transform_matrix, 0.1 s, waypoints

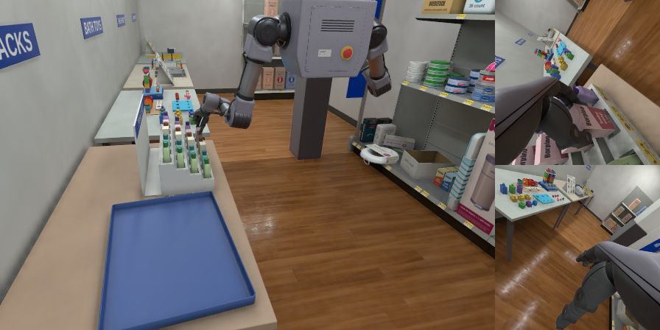R 432 -248 468, 0 0 -100, 100 0 0, 96, tips 15 -12 123, 26 105 124, 5 106 125, -16 106 122, -40 102 103. L 508 412 153, 2 34 -94, -100 4 0, 48, tips 15 -12 124, 23 -75 125, 5 -75 125, -12 -43 55, -28 -40 50. Base. Camera -1110 605 742, 86 -25 -44, -27 -96 3
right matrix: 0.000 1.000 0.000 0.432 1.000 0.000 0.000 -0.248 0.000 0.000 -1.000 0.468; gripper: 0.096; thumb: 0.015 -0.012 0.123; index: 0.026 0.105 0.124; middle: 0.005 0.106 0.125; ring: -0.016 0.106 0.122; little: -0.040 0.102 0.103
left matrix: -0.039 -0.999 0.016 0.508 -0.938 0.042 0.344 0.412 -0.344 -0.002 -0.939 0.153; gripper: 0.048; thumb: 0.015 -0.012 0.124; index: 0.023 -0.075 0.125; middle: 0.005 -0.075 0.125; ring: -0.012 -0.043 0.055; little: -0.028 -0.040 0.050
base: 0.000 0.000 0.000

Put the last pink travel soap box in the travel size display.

right matrix: 0.000 1.000 0.000 0.433 1.000 0.000 0.000 -0.248 0.000 0.000 -1.000 0.468
left matrix: -0.031 -1.000 0.006 0.508 -0.938 0.031 0.344 0.411 -0.344 0.005 -0.939 0.144; gripper: 0.034; thumb: 0.017 -0.025 0.123; index: 0.022 -0.069 0.124; middle: 0.005 -0.069 0.124; ring: -0.012 -0.042 0.056; little: -0.027 -0.040 0.051
